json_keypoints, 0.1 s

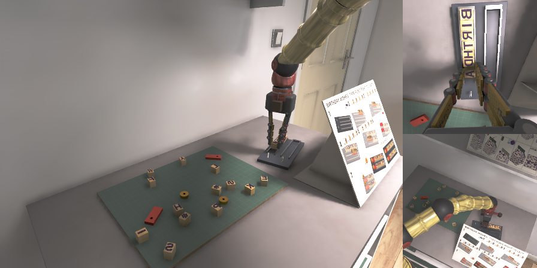R 617 -458 56, 0 0 -100, -100 -10 0, 23. Base. Camera 307 345 445, 59 -70 -40, -77 -64 -1
{"arm": {"points": [617.8, -457.9, 175.5, 639.0, -455.7, 55.4, 595.7, -460.0, 55.6]}, "base": [0.0, 0.0, 0.000]}

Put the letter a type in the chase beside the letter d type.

{"arm": {"points": [618.8, -457.7, 172.5, 638.2, -455.9, 52.4, 598.8, -459.8, 52.5]}, "base": [0.2, 0.1, 0.000]}
